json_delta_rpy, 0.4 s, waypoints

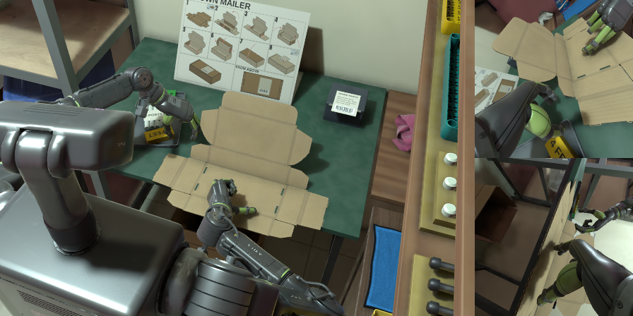R 476 -99 856, 73 -45 -51, 50 87 -4, 96, tips 15 -10 124, 24 108 123, 6 103 125, -10 40 66, -22 39 60. L 614 133 887, 0 0 -100, -35 94 0, 50, tips 15 -14 125, 24 -80 125, 6 -79 125, -10 -40 66, -21 -39 60. Base. Camera -257 -344 1889, 63 22 -75, 35 -94 2

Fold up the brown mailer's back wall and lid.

{"right": {"position": {"x": -0.7, "y": -5.2, "z": 0.5}, "rotation": {"roll": -1.9, "pitch": 1.7, "yaw": -0.2}, "thumb": {"thumb_x": -0.1, "thumb_y": 0.0, "thumb_z": 0.1}, "index": {"index_x": 11.9, "index_y": 1.7, "index_z": -2.3}, "middle": {"middle_x": 0.0, "middle_y": 0.1, "middle_z": 0.0}, "ring": {"ring_x": 0.0, "ring_y": 0.4, "ring_z": 0.5}, "little": {"little_x": 0.1, "little_y": 0.1, "little_z": 0.3}}, "left": {"position": {"x": -2.1, "y": 0.6, "z": -0.2}, "rotation": {"roll": 0.7, "pitch": -0.2, "yaw": 1.4}, "grip": 0.70, "thumb": {"thumb_x": 0.0, "thumb_y": 13.0, "thumb_z": 0.0}, "index": {"index_x": 0.0, "index_y": -13.0, "index_z": 0.0}, "middle": {"middle_x": 0.0, "middle_y": -14.0, "middle_z": 0.0}, "ring": {"ring_x": -0.1, "ring_y": -0.1, "ring_z": -0.7}, "little": {"little_x": -0.3, "little_y": 0.5, "little_z": 0.0}}, "base": {"forward": -0.1, "left": -0.4, "turn_left": 0.0}}
